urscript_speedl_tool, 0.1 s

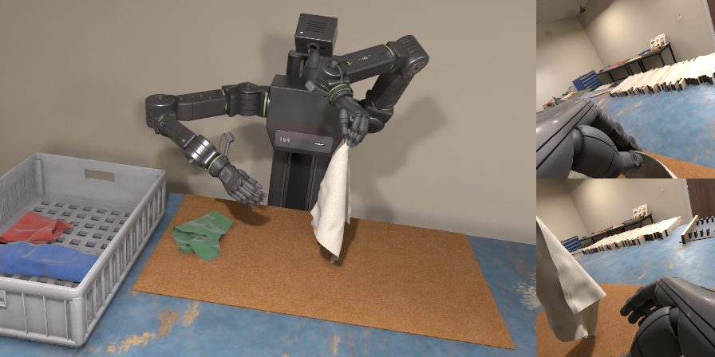R 44 645 1330, 87 47 13, 14 0 -99, 48, tips 13 9 105, 17 69 105, 3 69 106, -10 70 102, -23 71 92. L 249 451 1252, -1 91 -42, -68 31 67, 0, tips 15 -34 105, 20 -41 105, 7 -42 107, -11 -38 102, -23 -40 92. Base. Camera 807, 4 41 91, 99 -10 0

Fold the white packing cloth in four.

speedl(in_tool([0.000, 0.000, 0.000, 0.00, 0.00, 0.00]), a=5) # right
rq_move(103) # right
set_thumb([0.000, 0.000, 0.000]) # right
set_index([0.000, 0.000, 0.000]) # right
set_middle([0.000, 0.000, 0.000]) # right
set_ring([0.000, 0.000, 0.000]) # right
set_little([0.000, 0.000, 0.000]) # right
speedl(in_tool([0.000, 0.000, 0.000, 0.00, 0.00, 0.00]), a=5) # left
rq_move(255) # left
set_thumb([0.000, 0.000, 0.000]) # left
set_index([0.000, 0.000, 0.000]) # left
set_middle([0.000, 0.000, 0.000]) # left
set_ring([0.000, 0.000, 0.000]) # left
set_little([0.000, 0.000, 0.000]) # left
set_base([0.000, 0.000, 0.00])
